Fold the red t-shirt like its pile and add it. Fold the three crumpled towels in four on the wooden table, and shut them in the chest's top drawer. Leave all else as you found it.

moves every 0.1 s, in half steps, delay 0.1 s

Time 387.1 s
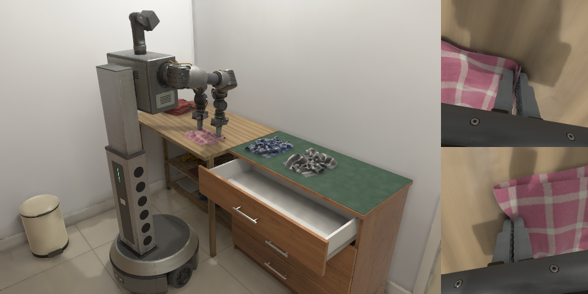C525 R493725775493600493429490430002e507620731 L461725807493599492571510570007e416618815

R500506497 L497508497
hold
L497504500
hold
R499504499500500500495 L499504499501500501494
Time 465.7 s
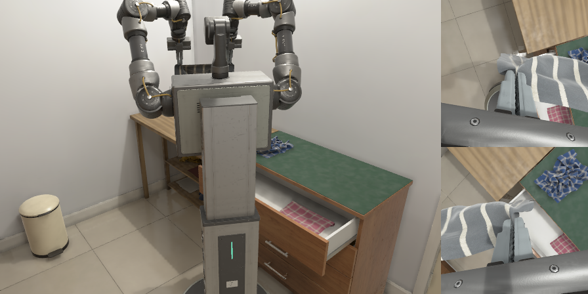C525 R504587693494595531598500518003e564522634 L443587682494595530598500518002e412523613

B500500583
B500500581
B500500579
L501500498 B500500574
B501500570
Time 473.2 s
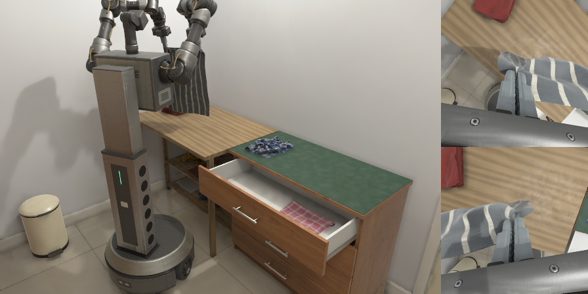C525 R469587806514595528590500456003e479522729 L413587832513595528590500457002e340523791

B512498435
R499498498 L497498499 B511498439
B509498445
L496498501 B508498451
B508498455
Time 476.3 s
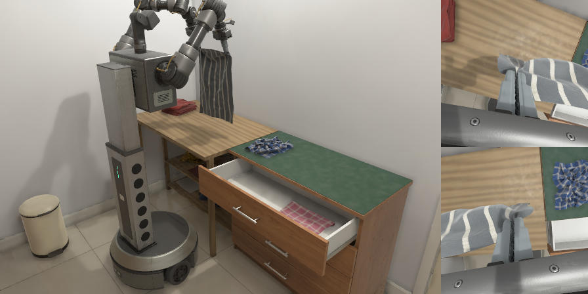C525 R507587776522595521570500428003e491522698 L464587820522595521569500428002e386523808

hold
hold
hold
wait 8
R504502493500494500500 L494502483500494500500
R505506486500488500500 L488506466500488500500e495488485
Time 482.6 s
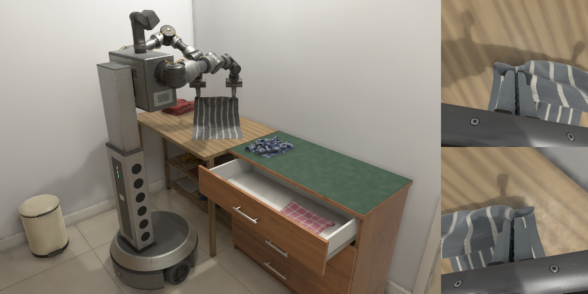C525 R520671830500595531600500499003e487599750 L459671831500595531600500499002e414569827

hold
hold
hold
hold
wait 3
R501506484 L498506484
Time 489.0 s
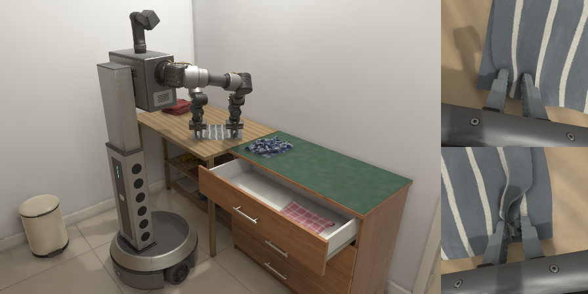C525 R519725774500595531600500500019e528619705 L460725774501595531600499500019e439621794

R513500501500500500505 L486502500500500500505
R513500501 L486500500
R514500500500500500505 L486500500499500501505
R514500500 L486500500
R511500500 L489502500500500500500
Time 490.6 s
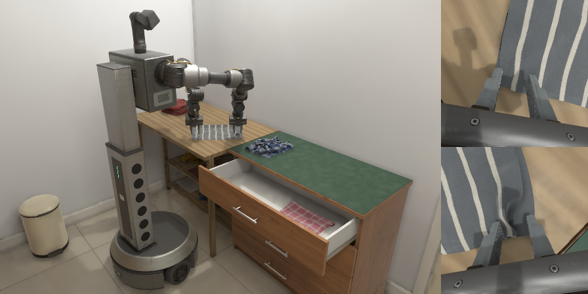C525 R524717774501595531600499500034e529613703 L455717774501595531600499500034e438615798

hold
R503502500 L495492520492500500500
R506500500 L492482543483500500504
R509502503 L490476571475500500500
R510502504 L489476586469502501506
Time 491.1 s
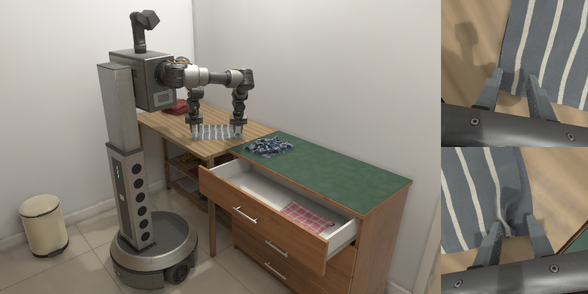C525 R525717774500595531600500500034e529613703 L455715777500597526600500500034e435613805

R510506504500502500500 L490480594466502501500
R509506503 L492486592469502501500e410476599
R507508501 L496494593480500498500
R508508500 L498502598493500496503
R506512500 L499510599499500496500
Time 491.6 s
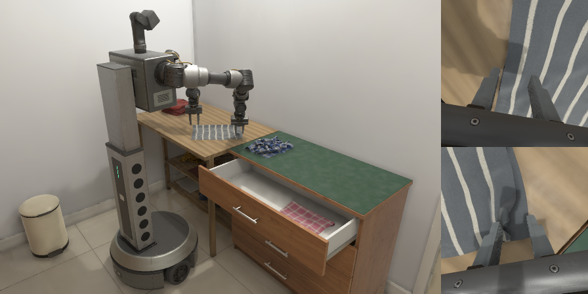C525 R528718775501595531600500499034e529614703 L453711801500600501600500499040e414607832

R504516501 L500514598
R503516500 L502516579500500497500
R501512499 L501514557
L501508528
R500500500
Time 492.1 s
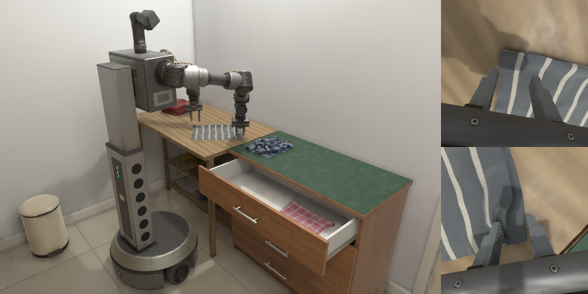C525 R529722775500595531600500499034e528617704 L453714822503600500600497499043e404608839

hold
hold
R501504501 L497520503
R501508501 L496540504500504500500
R500512500 L493552504
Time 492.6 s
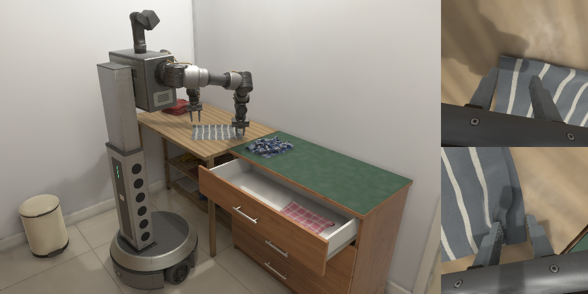C525 R529722775501595531600500499034e528617704 L453716824503600500600497499043e404609839

R499510501 L494548503500504497500
R500508500 L496530501
hold
hold
L499500499
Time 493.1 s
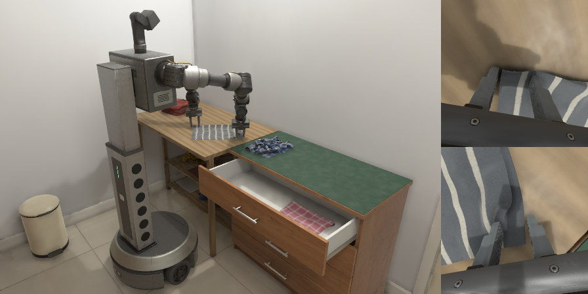C525 R529724775501595531600500499034e527619705 L452725825504600500600496496043e404616838

hold
hold
L500502500
R500502500
hold
R499502501 L500502500
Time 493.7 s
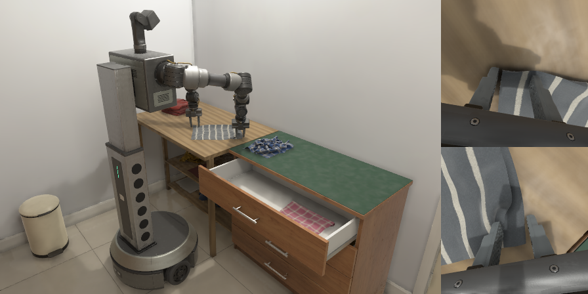C525 R529724775501595531600500499034e527619705 L452725824504600500600496496043e404616838

R500502500
R506502497 L500502500
R513502493 L500502500
R517502491
R517504491 L500502500
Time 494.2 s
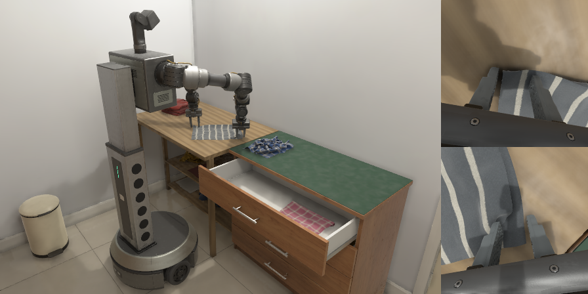C525 R530724774500595531600500499034e528619704 L452726825504600500600496496043e404616838

R515504493
R517504494 L500502500
R518504493
R517504491
R513504493
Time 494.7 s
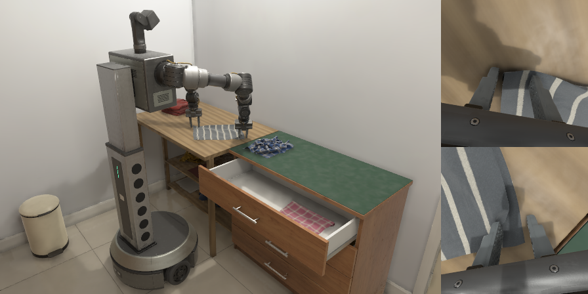C525 R534724773500595531600500499034e528619703 L452726824504600500600496496043e404616838

hold
hold
hold
R501488499
R503474500
R501466501500500500500
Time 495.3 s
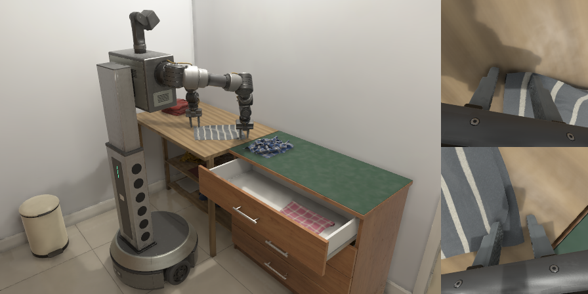C525 R535724772500595531600500499034e529618702 L452726824504600500600496496043e404616838

R501464501
R499462501
R500466500
R500478500
hold
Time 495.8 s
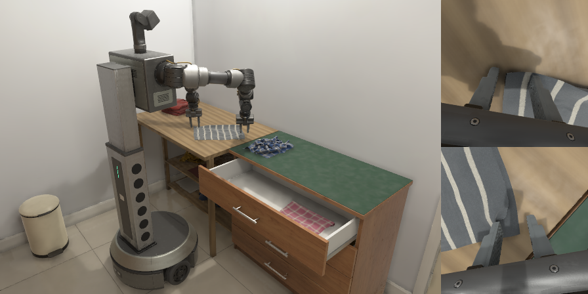C525 R535715772500595531600500499034e531612700 L452726824504600500600496496043e404616838

hold
hold
R500500500500500500540
R500500500500500500540
R500500500500500500540
R500500500500500500530
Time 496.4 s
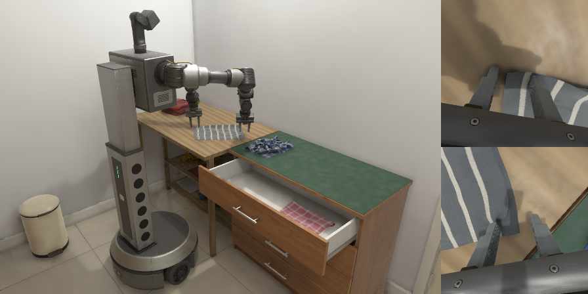C525 R535714772500595531600500499051e531611700 L452726824504600500600496496043e404616838

hold
hold
hold
hold
R504514507500500500479 L503496497500502503500
R506528514500500500460 L503490494
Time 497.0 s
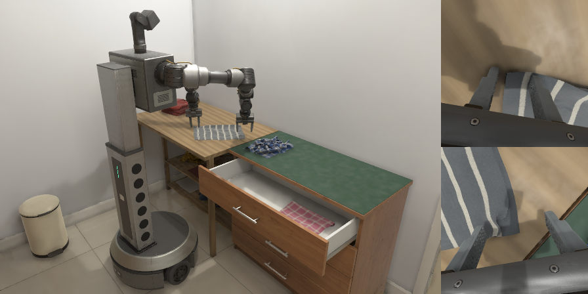C525 R536714772500595531600500499081e531611700 L452726824504600500600496496043e404616838

R504536513500500500460 L506490494500500506500
R500536508500500500470 L506494497500500506500
R494532503 L506502497
R490530499 L504508496
R492518500
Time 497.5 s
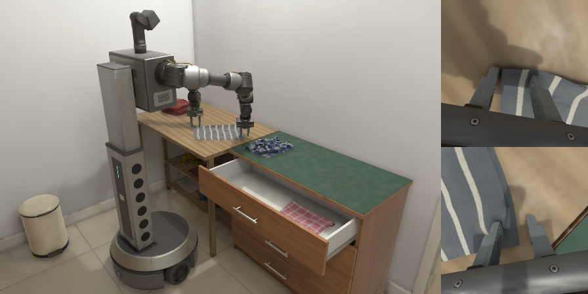C525 R536723774500595531600500499034e528617704 L453725823500600500600500495043e407615836

R494508500
hold
hold
L500502500
R500500500
R500502500
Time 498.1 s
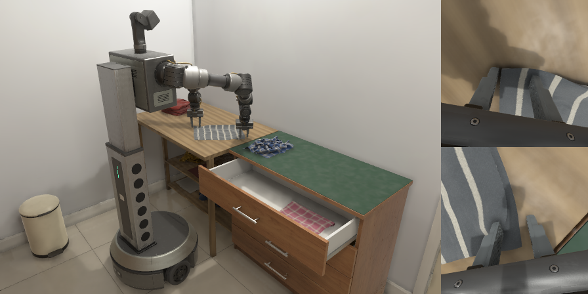C525 R535724774500595531600500499034e528619704 L453726823500600500600500495043e407616835

L500502500
R500502500
hold
R501502499
R508502494
R513504490
R514504486
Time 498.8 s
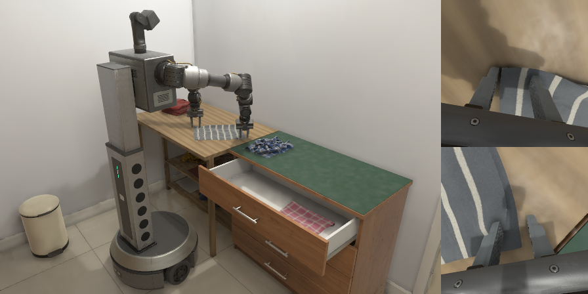C525 R535725774500595531600500499034e528620704 L453726823500600500600500495043e407616835

R514504486
R515506487
R515506487
R515506484
R514506486
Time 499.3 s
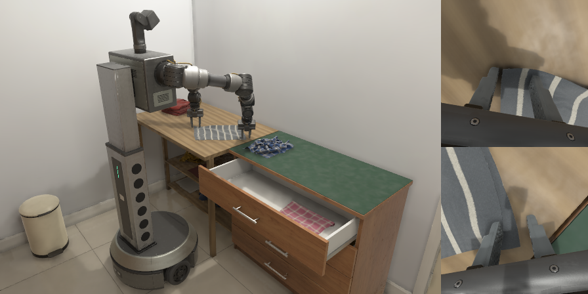C525 R538725771500595531600501499034e529620702 L453726823501600500600499495043e407616835

hold
hold
L499502501
hold
R501494499
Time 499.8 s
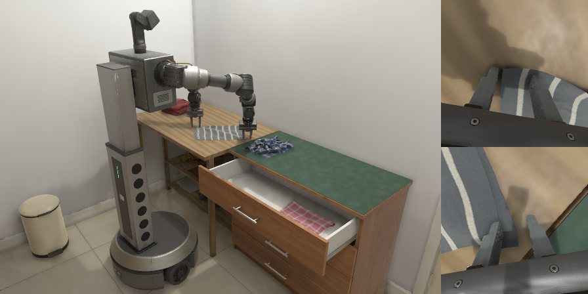C525 R540725769499595531600501499035e529619700 L453726823501600500600499495043e407616835

R503480497
R500464500500500497503
R493454502
R477452503500500500508
R458456501
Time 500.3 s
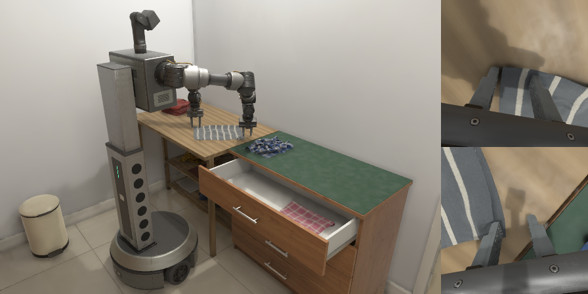C525 R539719769501595531600500499037e531615698 L453726823500600500600500495043e407616835

R450466500 L500502500
R455476501
R468488502
R483496500
R497500500500500500503
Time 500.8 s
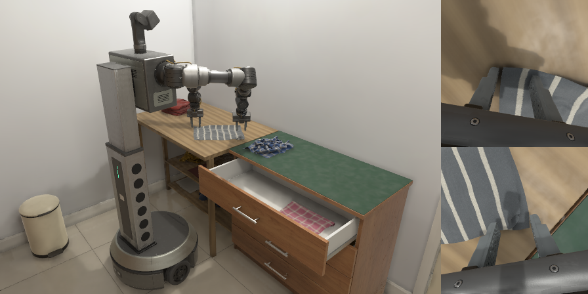C525 R529711769500595531600500499042e532609697 L453726823501600500600499495043e407616835

R500500500
hold
hold
hold
R492498500499508501500
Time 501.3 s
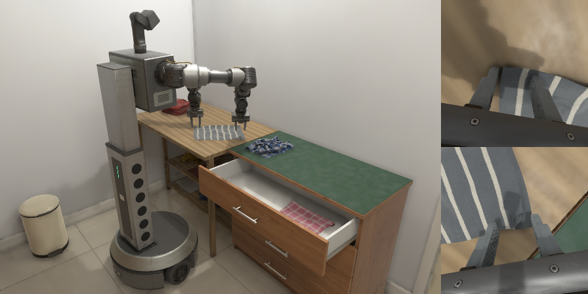C525 R529711769501595531600500499045e532609697 L453726823501600500600499495043e407616835

R483496500499518501500
R470494502499526501500
R465492502497532503500
R463492501497536503500
R466492501497538503500
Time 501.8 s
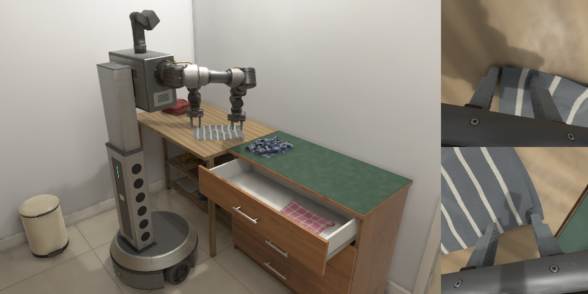C525 R523709769505596529598502479045e532610698 L453726823501600500600499495043e407616835

R465494499496536501500
R463494501496536501500
R465494502497536503500
R466494501497536503500e486498531
R466496501497536503500
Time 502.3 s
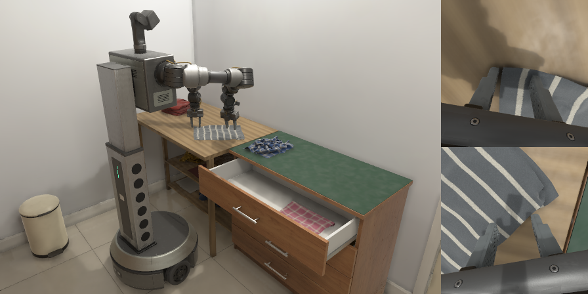C525 R513708769512596524585503448045e530611704 L453726823501600500600499495043e407616835

R465496499497536503500
R466496501497538503500
R466496501497536503500
R466498501497536503500
R466498498496536501500
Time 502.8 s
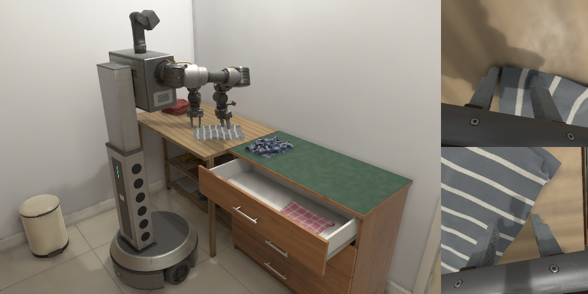C525 R505706769516597517564503424045e525612712 L453726823501600500600499495043e407616835

R467498499496536501500
R466498501497536503500e474490542
R466498501497536503500e475482540
R467498499497536503500e473474543
R470498499497536503500e472476540
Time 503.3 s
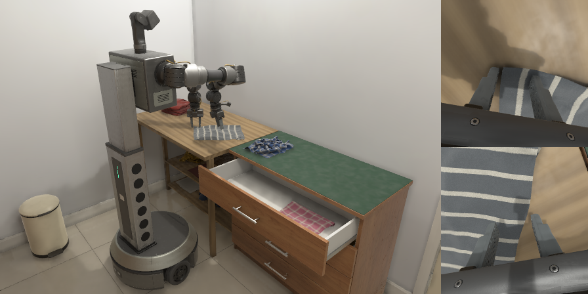C525 R496706769518598509537502407045e519611721 L453726823501600500600499495043e407616835

R470498499497538503500e471480539
R469500501497538503500e471484536
R469500501497536503500e472492532
R469500501497536503500e475492529
R472500501500534503500e479492522
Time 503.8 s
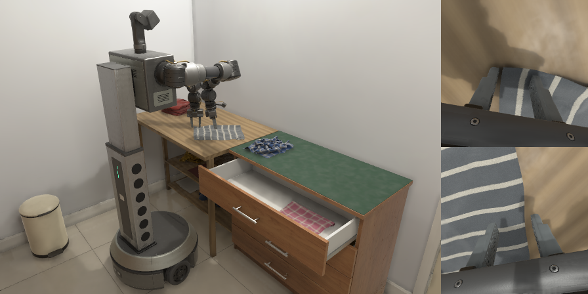C525 R488706769518598501505500400045e512606731 L453726823501600500600499495043e407616835

R483500500500522503500e486492514
hold
hold
hold
R489500500501514501500
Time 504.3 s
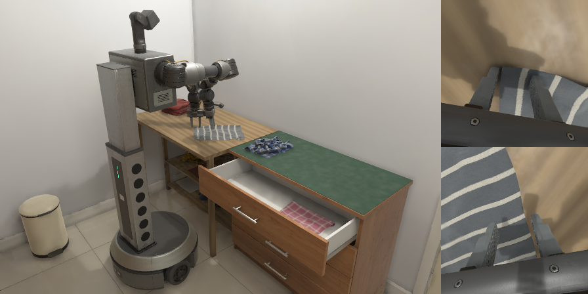C525 R485706769516599499491500400045e509605734 L453726823501600500600499495043e407616835

R476500502503528500500
R470502502504536501500
R470504502504536501500
R470504502503536503500e483504514
R473504502503536503500e482488519
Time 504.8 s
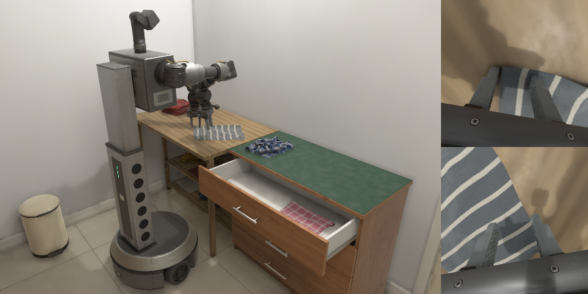C525 R479706769515599498466503406045e507608735 L453726823501600500600499495043e407616835

R473504502503536503500
R470506502503536503500
R472504503504536504500
R473506502506536503500
R475508500504536501500
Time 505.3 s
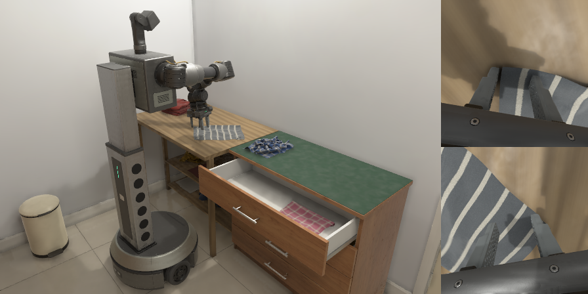C525 R472708770511599497438504422045e504608738 L453726823501600500600499495043e407617835

R473508502503536503500e483504512
R475508503503536503500e483490514
R476508505504536501500
R473510502503536503500
R475508503503536503500
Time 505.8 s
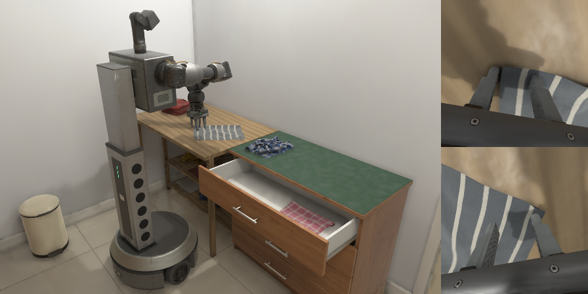C525 R465710771509600497416506446045e501610741 L453726823501600500600499495043e407617835

R476510502503536503500
R477510503504534501500
R477510503506534503500
R477510503506536503500
R477512503503536503500
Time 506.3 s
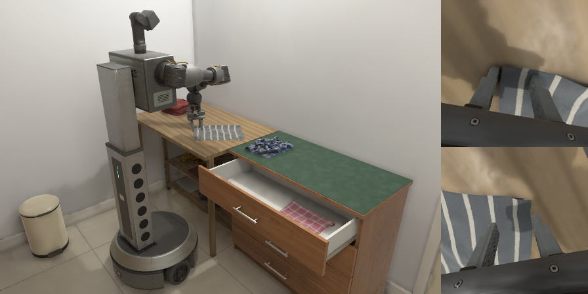C525 R459712771505600498403505476045e499615741 L453726823501600500600499495043e407616835

R477512503503534503500
R483510503503528503500
R489506500501520501500
R496502501
hold
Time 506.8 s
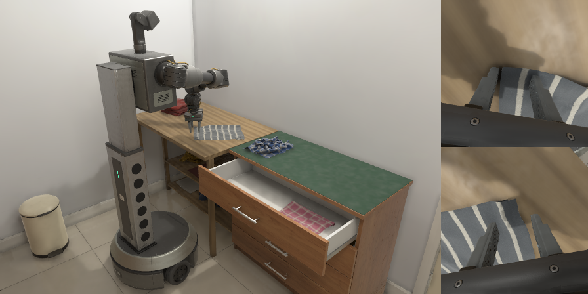C525 R455714772503600499400503500045e497620741 L453726823501600500600499495043e407616835

R500500500500500500500
hold
R501504499500500500503
R508518497503496500500e504504496 L500500500500494500500
R515536495503492500507 L500498503500490497500
R520544494500488500500 L501496504500488497500
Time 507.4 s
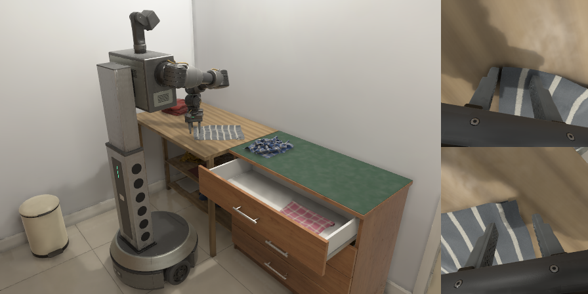C525 R456717772504600500400504499052e497621741 L453726823501600500600499498043e407617835

R518542493500488500500 L501494504500488497500
R513526496
hold
hold
hold
R500502500
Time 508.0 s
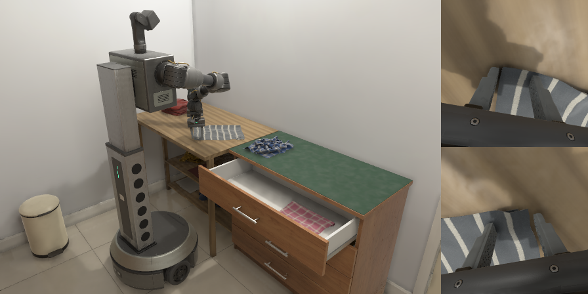C525 R458724771503600500400504493052e498625738 L453725824503600500600497504043e405617837

R499506499 L499502501
R499508499500498500500
R499508499 L497502500501498499500
hold
hold
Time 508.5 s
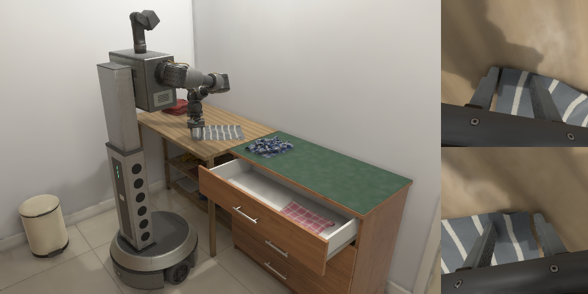C525 R458725770504600500400504492052e498626738 L453725824503600501600497505043e405617837

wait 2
R500502500 L501502499
R500504500 L500506500
R500506500 L500508500
R500506500 L500508500
hold
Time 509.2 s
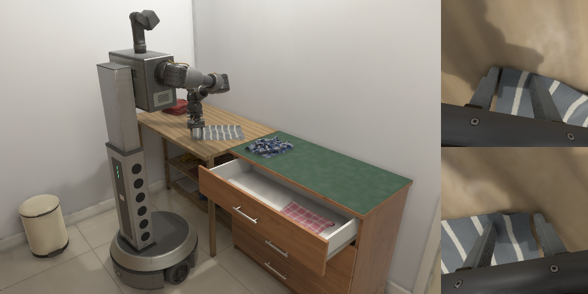C525 R458726770504600501400504492052e498626738 L453726824503600501600497505043e405617837

R500508500
hold
R500506500
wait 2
R503506500499500501494 L500508500499500499495
R504506501 L503506500
R507506501500500500487 L506506500500500500489
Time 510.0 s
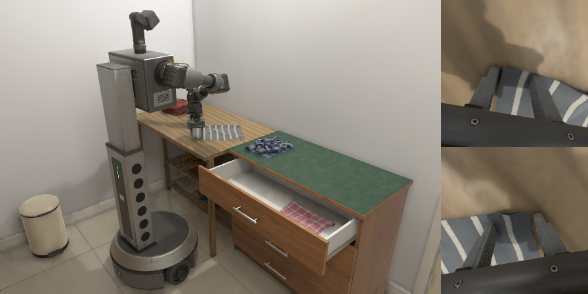C525 R459726770504600500400504492047e498627738 L453726824504600500600496505043e405617837

R507506501 L508506500
R508506500500500500493 L507506501500500500495
R510506501 L507506501
R508506500500500500494 L506506503499500499494
R511504500 L507506501
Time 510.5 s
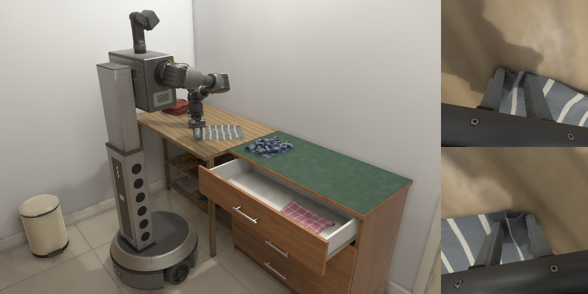C525 R460726771505600500400505492027e498626738 L455726824504600500600496505022e406618836

R508506500500500500493 L506508500501500499495
R508506500 L507506501
R508506500500500500493 L506506500500500500495
R510506501 L507506501
R510506501500500497495 L507508501500500500496
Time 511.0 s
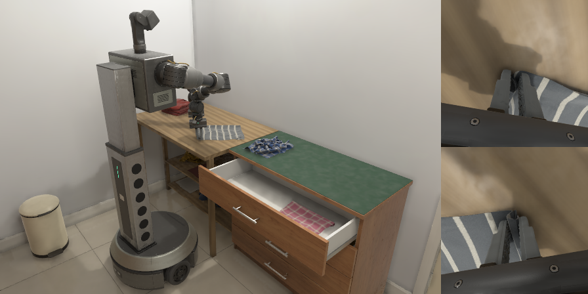C525 R462726771505600501400505492014e499626737 L456726824505600500600494504012e406618836

R511504500 L507508501
R511506500499500499495 L509506503500500497495
R511506500500500500500 L509506503500500497495
R508506500 L506508503
R507506498
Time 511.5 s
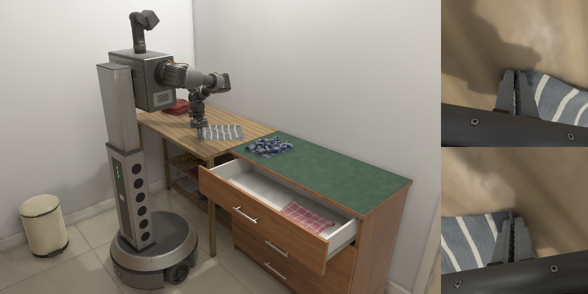C525 R464725771506600501401506492004e500626737 L458726824507600500600493504005e406618836

hold
R504506499499500499490 L503506503
hold
L501508501500500500490
hold
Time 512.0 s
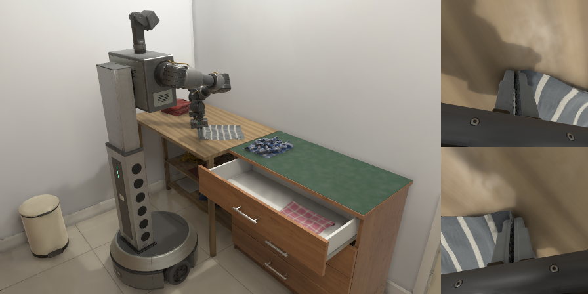C525 R464725771507600501401507492003e500626737 L458726824507600500600493504005e406618835

hold
hold
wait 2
R507492498499498501500 L503492503500496503500
R510476498499496504500 L506476503500492506500
R511458500499496504500 L513458501502490507500
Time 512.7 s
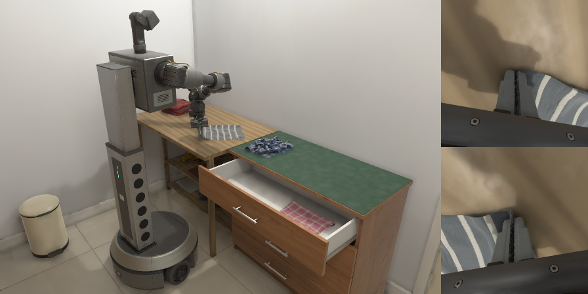C525 R465724771506600501401506491003e500625737 L458724824506600500600494506003e406618836

R513446498499496504500 L514444500502488507500
R516440498499496504500 L516438498500492506500
R517440500499498504500 L516438501
R518442501499500504500 L520442502500500506500
R521446501499500504500e522456488 L523446502
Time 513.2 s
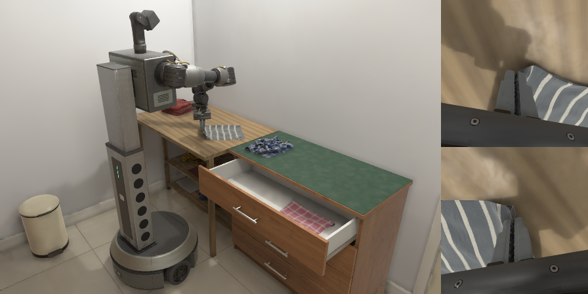C525 R469710771502600500401502488003e507616735 L462710824502600500599498512003e410609835

R518456501e518460490 L520456500
R514468500500500503500 L513468501500500503500
R506484500 L506484500
hold
hold
